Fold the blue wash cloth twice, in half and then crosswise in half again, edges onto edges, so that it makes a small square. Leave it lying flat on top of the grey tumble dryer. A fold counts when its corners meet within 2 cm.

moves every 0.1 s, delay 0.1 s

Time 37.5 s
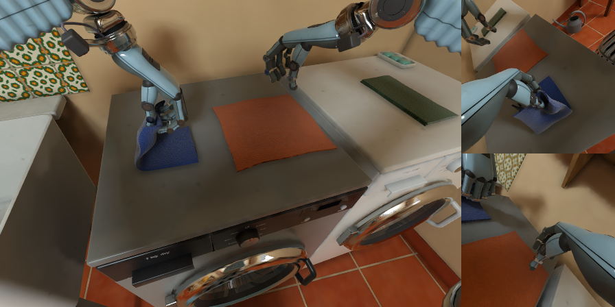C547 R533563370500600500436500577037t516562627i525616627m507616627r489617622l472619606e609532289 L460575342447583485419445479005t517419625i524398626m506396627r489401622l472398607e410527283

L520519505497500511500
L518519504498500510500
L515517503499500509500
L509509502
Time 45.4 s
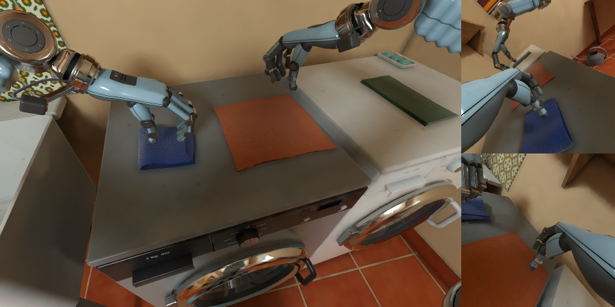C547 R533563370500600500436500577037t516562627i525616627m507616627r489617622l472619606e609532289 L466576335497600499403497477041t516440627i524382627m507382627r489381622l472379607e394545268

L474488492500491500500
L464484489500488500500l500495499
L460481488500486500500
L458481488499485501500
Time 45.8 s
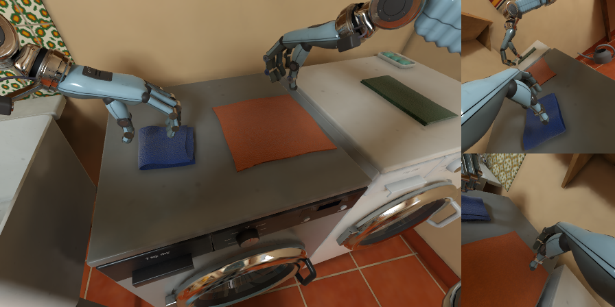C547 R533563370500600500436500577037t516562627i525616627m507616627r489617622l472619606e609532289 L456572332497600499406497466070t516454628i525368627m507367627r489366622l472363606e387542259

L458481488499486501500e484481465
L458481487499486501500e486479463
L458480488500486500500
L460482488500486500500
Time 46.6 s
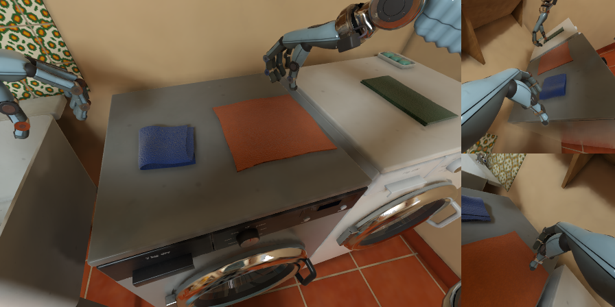C547 R533563370500600500436500577037t516562627i525616627m507616627r489617622l472619606e609532289 L421556322497600497428495431070t516454628i525367627m507367627r489366622l472363606e377528230

L498499499500499500500
hold
L501500500
hold
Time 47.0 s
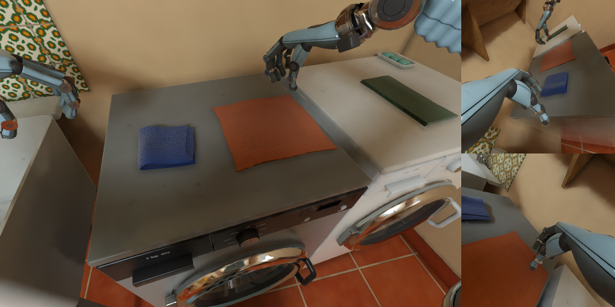C547 R533563370500600500436500577037t516562627i525616627m507616627r489617622l472619606e609532289 L419555322497600496429495429070t516454628i525367627m507367627r489366622l472363606e377528230

hold
hold
hold
hold
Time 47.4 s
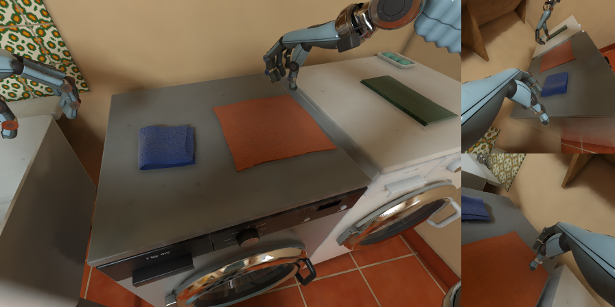C547 R533563370500600500436500577037t516562627i525616627m507616627r489617622l472619606e609532289 L420555322497600496429495429070t516454628i525367627m507367627r489366622l472363606e377528230

hold
hold
hold
hold
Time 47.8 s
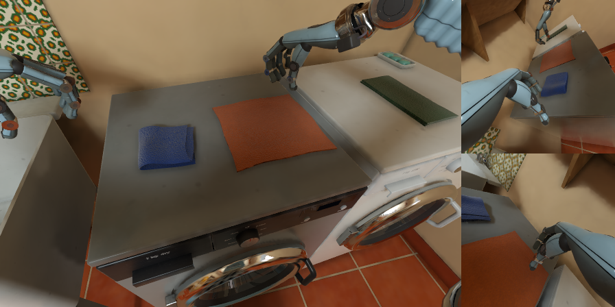C547 R533563370500600500436500577037t516562627i525616627m507616627r489617622l472619606e609532289 L420555322497600496429495429070t516454628i525367627m507367627r489366622l472363606e377528230

done
